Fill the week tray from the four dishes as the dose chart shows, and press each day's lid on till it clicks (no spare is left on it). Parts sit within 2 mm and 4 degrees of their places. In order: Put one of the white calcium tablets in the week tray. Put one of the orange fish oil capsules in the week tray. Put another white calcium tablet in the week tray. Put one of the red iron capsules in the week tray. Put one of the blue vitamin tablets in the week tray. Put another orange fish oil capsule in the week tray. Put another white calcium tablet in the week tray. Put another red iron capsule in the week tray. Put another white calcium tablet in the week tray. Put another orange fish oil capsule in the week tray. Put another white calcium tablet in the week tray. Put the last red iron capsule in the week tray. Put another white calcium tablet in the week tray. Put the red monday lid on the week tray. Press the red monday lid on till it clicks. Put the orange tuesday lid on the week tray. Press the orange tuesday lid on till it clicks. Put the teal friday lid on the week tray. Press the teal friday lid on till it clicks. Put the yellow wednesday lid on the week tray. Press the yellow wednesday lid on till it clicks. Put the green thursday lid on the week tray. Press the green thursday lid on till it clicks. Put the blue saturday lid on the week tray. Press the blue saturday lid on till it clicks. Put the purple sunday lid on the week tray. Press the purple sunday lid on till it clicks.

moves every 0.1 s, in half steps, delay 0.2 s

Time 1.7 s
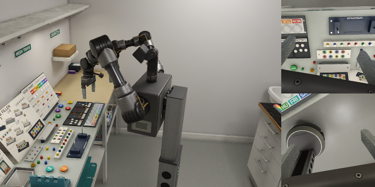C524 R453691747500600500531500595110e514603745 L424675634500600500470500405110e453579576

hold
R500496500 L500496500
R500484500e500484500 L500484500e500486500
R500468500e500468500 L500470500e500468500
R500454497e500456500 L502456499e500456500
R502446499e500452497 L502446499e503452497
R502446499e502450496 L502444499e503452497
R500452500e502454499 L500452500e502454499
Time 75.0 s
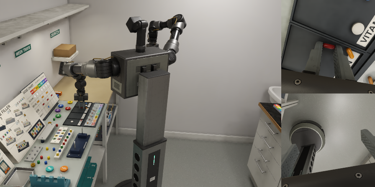C524 R533661815500600500581500558110e580573778 L388753733500600500599500513021e376650684

L500486500
L504474499500496500500
L524464503500476500500
L546464505500454500500
L565468508500432500500e510498512
L573478509500418500500e517508517
L574486510500410500500e525518523
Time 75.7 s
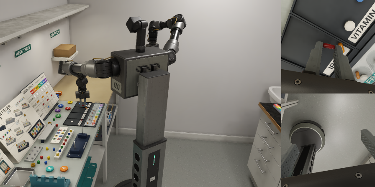C524 R532661815500600500581500558110e580573778 L392747734500600500596500528021e375648684

L576490512499408498500e529514528
L572494510500408500500e531502534
L562500508500410500500e530492535
L544508505500420500500e522504520
L523514502499436498500e514516507
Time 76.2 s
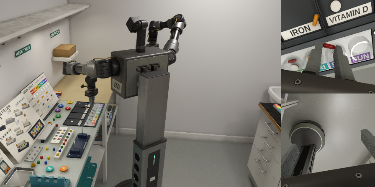C524 R533661815500600500581500558110e580573778 L410743737500600500550500587021e381650691

L510512499500462500500
hold
L500500500500498500500
hold
hold
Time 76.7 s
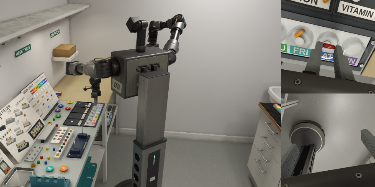C524 R533661815500600500581500558110e580573778 L417745738500600500506500600021e384652694

L500500500500500500510
L500500500500500500508
hold
hold
hold
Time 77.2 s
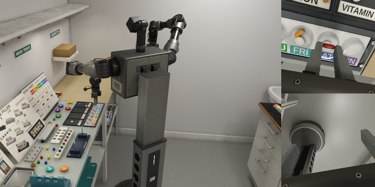C524 R533661815500600500581500558110e580573778 L417745738500600500506500600021e384652694

hold
hold
hold
hold
hold
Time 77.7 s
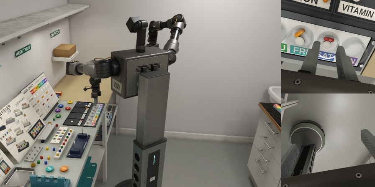C524 R533661815500600500581500558110e580573778 L417745738500600500506500600029e385652694

hold
hold
L496492501
L487486503
L462488514
L438494523
